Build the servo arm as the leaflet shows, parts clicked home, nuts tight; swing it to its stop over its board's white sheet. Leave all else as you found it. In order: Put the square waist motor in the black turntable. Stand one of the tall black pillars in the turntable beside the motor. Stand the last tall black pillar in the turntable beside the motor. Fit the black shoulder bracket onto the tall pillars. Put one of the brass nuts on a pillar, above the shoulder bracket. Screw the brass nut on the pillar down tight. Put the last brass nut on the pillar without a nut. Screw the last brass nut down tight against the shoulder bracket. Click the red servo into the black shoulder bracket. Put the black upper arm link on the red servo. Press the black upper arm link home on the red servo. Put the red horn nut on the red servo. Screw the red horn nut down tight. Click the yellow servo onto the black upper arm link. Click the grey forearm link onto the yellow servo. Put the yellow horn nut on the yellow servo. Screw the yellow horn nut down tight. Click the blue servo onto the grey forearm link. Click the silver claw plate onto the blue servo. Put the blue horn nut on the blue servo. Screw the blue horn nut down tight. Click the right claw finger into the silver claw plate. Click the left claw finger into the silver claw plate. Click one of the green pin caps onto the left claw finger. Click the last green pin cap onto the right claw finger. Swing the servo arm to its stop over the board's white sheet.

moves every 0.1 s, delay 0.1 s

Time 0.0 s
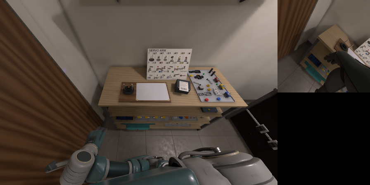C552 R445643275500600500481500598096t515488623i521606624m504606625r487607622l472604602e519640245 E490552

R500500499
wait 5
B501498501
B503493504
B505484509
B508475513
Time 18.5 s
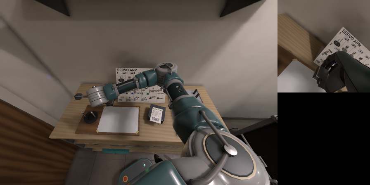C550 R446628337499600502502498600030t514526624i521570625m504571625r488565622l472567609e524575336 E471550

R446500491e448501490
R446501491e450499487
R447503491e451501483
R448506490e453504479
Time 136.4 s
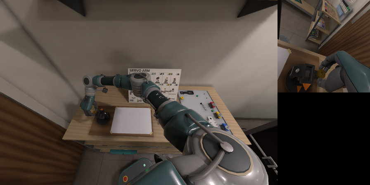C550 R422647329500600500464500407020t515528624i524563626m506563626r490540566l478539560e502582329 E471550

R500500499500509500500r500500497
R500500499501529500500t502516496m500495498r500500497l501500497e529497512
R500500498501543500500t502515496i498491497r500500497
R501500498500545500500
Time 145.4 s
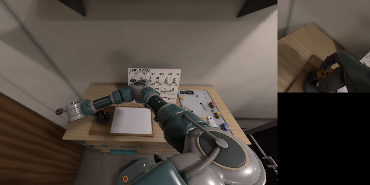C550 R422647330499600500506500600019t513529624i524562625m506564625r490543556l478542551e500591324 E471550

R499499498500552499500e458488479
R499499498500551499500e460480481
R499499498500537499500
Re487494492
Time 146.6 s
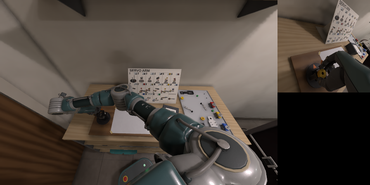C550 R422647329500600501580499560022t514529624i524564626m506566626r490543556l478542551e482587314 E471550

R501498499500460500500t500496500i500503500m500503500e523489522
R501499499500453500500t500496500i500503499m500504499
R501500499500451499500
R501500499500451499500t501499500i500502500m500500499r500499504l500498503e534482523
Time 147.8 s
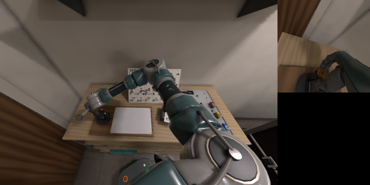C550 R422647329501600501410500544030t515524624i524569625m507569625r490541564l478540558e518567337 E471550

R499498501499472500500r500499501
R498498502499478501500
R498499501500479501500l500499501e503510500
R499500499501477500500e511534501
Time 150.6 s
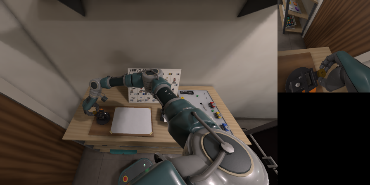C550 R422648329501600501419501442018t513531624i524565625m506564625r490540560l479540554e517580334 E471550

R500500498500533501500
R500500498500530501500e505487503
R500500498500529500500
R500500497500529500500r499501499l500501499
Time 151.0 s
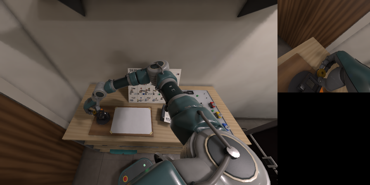C550 R422648330500600501401501489018t514531624i524565625m506563625r490541557l479541552e522571337 E471550

R499500497500531500500
R499500497500537500500
R499500498501544500500r500502499
R498499498501549500500e478522491
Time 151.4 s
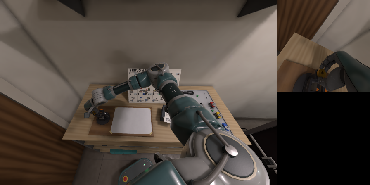C550 R422648330500600501407500537018t514531624i524565625m506563625r490541557l478542551e522576336 E471550

R498499498500551500500
R497499499500552500500e463518485
R497499499501553500500
R498499499501553499500e457516478
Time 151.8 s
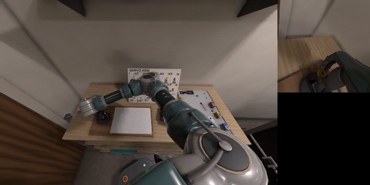C550 R422648330500600500457500590019t513530624i524564625m506563625r490543556l478542551e511585331 E471550

R498499499500552499500t505514496m500497499
R498499499500552499500
R498499499500553499500e459503474
R499500499500553499500e459485480
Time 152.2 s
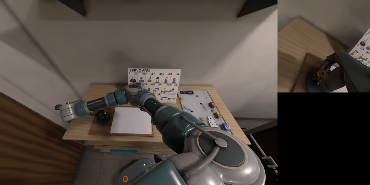C550 R422648329500600500542500591018t512531624i524564625m506563625r490543556l478542551e490592318 E471550

R499499499500547499500t507513496m500495498e464478484
R499499499500528499500
R499499499500510500500
hold
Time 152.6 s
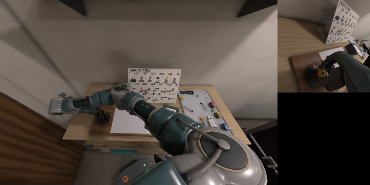C550 R422648329501600501582499557018t513531624i524565625m506564625r490543556l478542551e481587314 E471550

hold
R499498500t504508498i499494499m500496499
R499497500499497500500t501502500i500498500m500499500
R500497500499490500500t500499500i500501500m500501500
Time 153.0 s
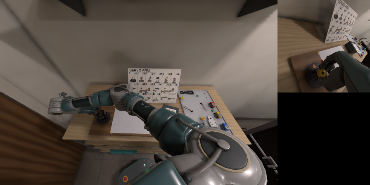C550 R422648329500600501583499556019t513531624i524565626m506564625r490543556l478542551e481587314 E471550

R500497499500481499500t500499500i500501500m500501500e509492510
R500497498500467499500t500499500i500502500m500502500
R501498498499456499500t500498500i500503500m500502500
R502499498499452500500t500497500m500502499e530485525
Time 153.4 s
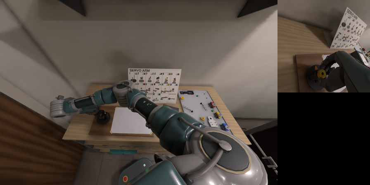C550 R422647329500600501556499583023t513529624i524567626m506567626r490543556l478542551e489583321 E471550

R502499499500451500500
R501500499500451499500
R501500499500451499500t501498500r500498504l500499501e536483520
R501500499499451500500m501500500r500499504l501498505
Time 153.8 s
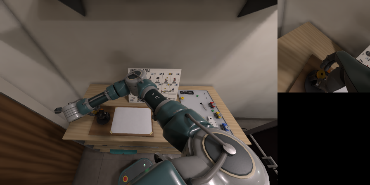C550 R422647329501600501495499600028t513526624i524569626m506569625r490543556l478542551e499578329 E471550

R501500499499451500500t502498500r500498507l500499504e535482515
R501500499499451500500l500499503
R500499499499451500500r500500503l500500502e527482509
R500500499499453500500r500500502
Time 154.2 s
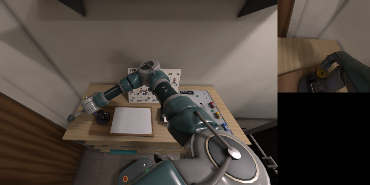C550 R422647329501600501428500570030t515524624i524569626m506569625r490541562l478540555e514570335 E471550

R500500500499456500500r500500502l500500502e503467503
R499499501499466501500r500500502
R498498501499476501500r500500502l500500502
R499498501500481501500
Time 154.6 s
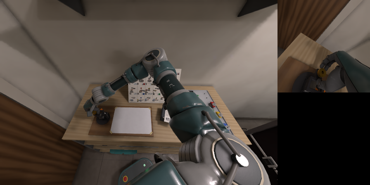C550 R422647329501600501401501512030t515524624i524569626m506569625r490541565l478540557e516558337 E471550

R498498501501481501500e505512501
R499500499500478500500e514536502
R500501498500475499500e513548499
R499501499500473500500l501499501e507548495
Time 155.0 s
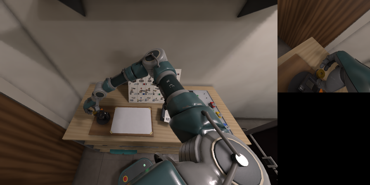C550 R422647330501600501402501482030t515524624i524569626m507569625r490541566l478540559e518562337 E471550

R499500499500468500500e495545491
R499501498500460500500
R499501498500455500500
R499501499500452500500
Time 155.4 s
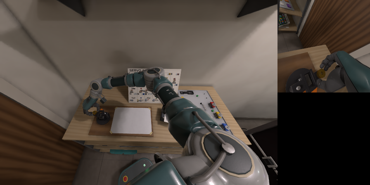C550 R422647329501600501422501437030t515524624i524569626m507569625r490541566l479539560e516580334 E471550

R499501499500462500500
R499500498501481500500
hold
hold
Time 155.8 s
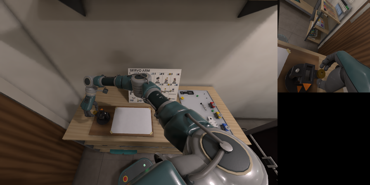C550 R422648329499600500464500407030t515524624i524569626m507569625r490541566l479539560e503583329 E471550

hold
R500499499500500499500
Rt500502500i500496499m500498500
Rt500508500i500494499m500492500
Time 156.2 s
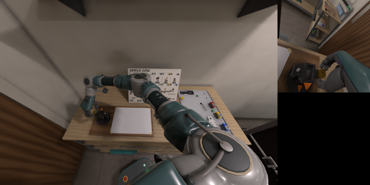C550 R422648329500600500464500407030t515524624i524569626m507569625r490541566l479539560e502582328 E471550

Rt500510500i500494500m500491500
Rt500504500m500496500
Ri499500500m500499499
Rt501507498i499498499m499497498r500500498l500501498
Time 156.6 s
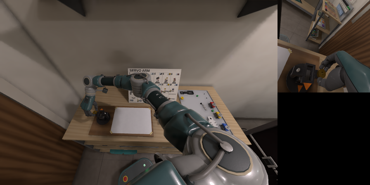C550 R422647329500600500464500407022t515528625i524564626m507565626r490541566l479539560e502582328 E471550

Rt501513496i499495498m499494497r500500497l501500497
Rt501514496i499494498
R499500498500503500500t501514496i499493498m500492498r500500497l501500497
R499500499501521500500r500500497e520499508
R500500499501539500500l500500498
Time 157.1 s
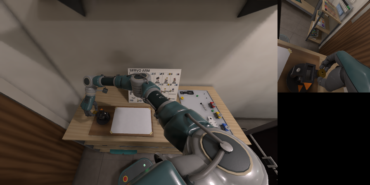C550 R422648329500600500462500407019t515530624i523564625m506564625r490540563l479539557e502582328 E471550

R501500499500545501500r500500497l500500498e541495514
R500500499500543501500
R500500499500540500500m500493497r500500497l500501498
R500500499500536500500
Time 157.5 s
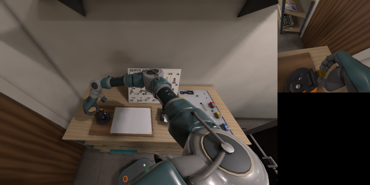C550 R422647330501600501412501452019t515530624i523564625m506564626r490540560l479539554e520578335 E471550

R500500498500532501500
R500500498500530501500r500501498l500501498
R500500498500531500500
R500500498500531499500
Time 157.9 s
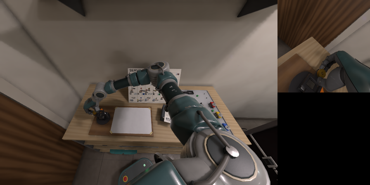C550 R422648330500600501400500498019t515530624i523564625m507564625r490541557l479541552e523572337 E471550

R499501498500535500500r499501499l500501499
R499500498501541500500
R499500498501546500500
R498500499500550500500e475522489
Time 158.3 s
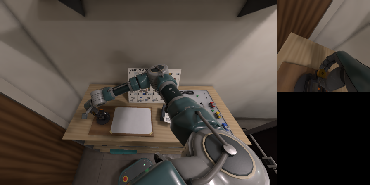C550 R422648330501600501410500545019t514530624i523564625m507564625r490542556l478542551e522578335 E471550

R498499499500552500500
R498499499501553500500e461518483
R498499499501553500500
R498499499501552499500e457515477
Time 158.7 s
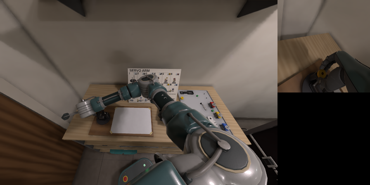C550 R422648330499600500476499597019t514529624i523563625m507564625r490542556l478542550e505589327 E471550

R499499499500552499500
R499499499500552499500e459506474
R500500498500552499500e459490478
R500500498500552499500e460479481
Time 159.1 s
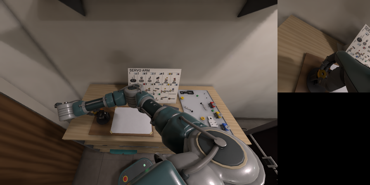C550 R422648330500600501551500586019t513530624i523562625m507564625r490542556l478542550e488591317 E471550

R500499498500539499500t504514496i500496499m499492497r500501500
R500499498499518500500
hold
hold
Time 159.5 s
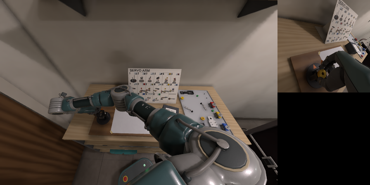C550 R422648329501600501583499556019t514530624i524563625m506565625r490542556l478542550e482588314 E471550

Rt502509498i499497499m500494498
hold
Re497496500
R500499498
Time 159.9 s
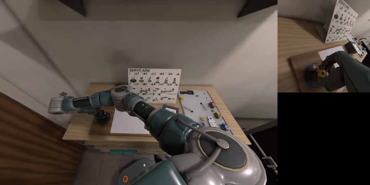C550 R422648329500600500583500556019t515530624i524563625m506564626r490543556l478542550e482588313 E471550

hold
hold
R500498499t501506498i500497499m500495498
R500497498500497500500t500502500i500499500m500499500
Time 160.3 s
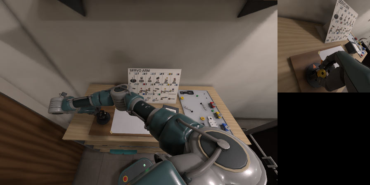C550 R422648329500600500583500556019t515530624i524564625m506565626r490543556l478542550e481587314 E471550

R500497498500490500500t500499500i500501500m500501500
R500497499501481500500t500499500i500501500m500501500
R501497499501468500500t499498500i500502500m500502500
R501498499500457500500t500497500i500502500m500502500e525488523
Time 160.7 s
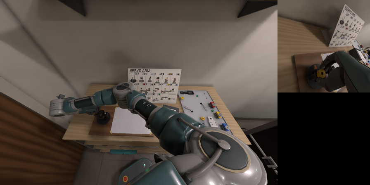C550 R422647329500600501563499577023t516528624i524566625m506567626r490543556l478542550e486586318 E471550

R501500499500452499500t500496500i500503500m500503500
R501500499500451499500t500497500e532483524
R501500499499451500500m500502499r500500503l500499503
R501499499499451500500m500500499r500499504e537482521
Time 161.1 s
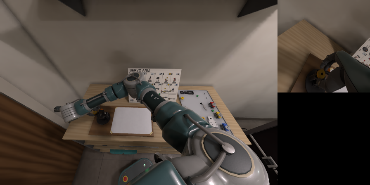C550 R422646329501600501504499600029t515525624i524569625m506569626r490543556l478542550e496580326 E471550

R501500499500451500500r500498507l501498506
R501500499500451500500l500499503e537484515
R501500499499451500500r500500503
R500499500499451500500r500500502l501499503e527482509
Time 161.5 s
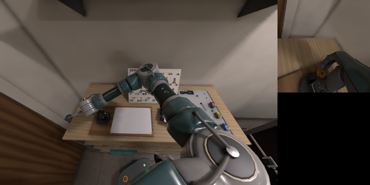C550 R422647329501600501435500576030t515525624i524569625m506569625r490541563l478540556e511573334 E471550

R500500500499453501500r500500502
R500500500499456501500e505467504
R500499500499465500500r500500502l500500502
R499497502499475500500
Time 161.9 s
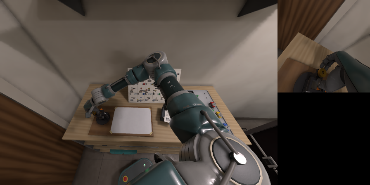C550 R422646329501600502401501517030t515525624i524569625m506570625r490541565l479539559e518562337 E471550

R498498501499479501500
R498499501500479501500e506517501
R499500499500476500500e512540501
R500501499500473500500e510547498
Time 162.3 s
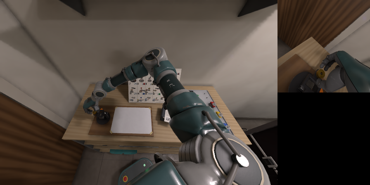C550 R422646330501600501401501483030t515525624i524569625m506569625r490541566l479539560e517559337 E471550

R499501498500470500500e502547493
R499501498500464500500
R500502498500457500500
R499501499500452500500
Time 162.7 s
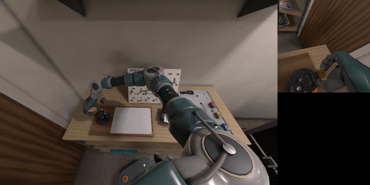C550 R422647329501600500422501438030t515525624i524569625m506569625r490541566l479539560e517577335 E471550

R499501499500454500500
R499500498500471500500
R500499498501489500500
hold
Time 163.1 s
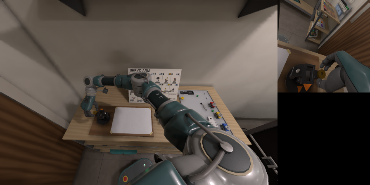C550 R422648329500600499464499407030t515525624i524569625m506569625r490541566l479539560e503582329 E471550

hold
hold
hold
R499500499
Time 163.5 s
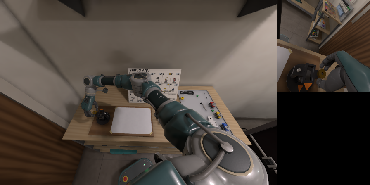C550 R422647329500600500464500407030t515525624i524569625m506569625r490541566l479539560e502582329 E471550

R499501499
hold
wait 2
Rt500505500i500495500m500495500
Rm500490500
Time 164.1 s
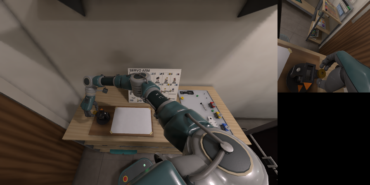C550 R422648329500600500464500407030t515525624i524569625m506569625r490541566l479539560e502582328 E471550

Ri500495500m500495500
Rt499504500i500494500m501500500
Rt500501500i499499500m500498499
Rt500506498i499497499m500495498r500500499l500500499
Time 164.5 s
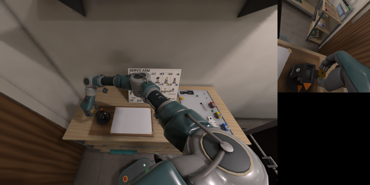C550 R422648329500600500464500407022t515528625i524564626m506565626r490541566l479539560e502582329 E471550

Rt501510497i499496498m499492498r500500497l501500497
Ri499495498
R500499499500511500500r500500497
R500499499500531500500i499495499r500500497l501500497e531497512
R501499499500543500500
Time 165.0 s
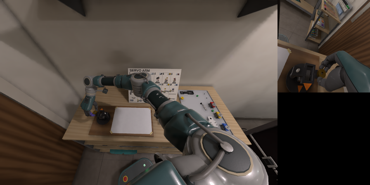C550 R422648329500600500458500409019t516530624i524564625m506563626r490541563l479539557e504582329 E471550

R501499498500545501500t500511497i499494499r500500497
R501499498501542501500t501512497i499493498m500493497r500500497l500500498e530487510
R500499499501537500500t501513496m500492497l500500498
R500500499500534500500t502513496r500501497l500501498
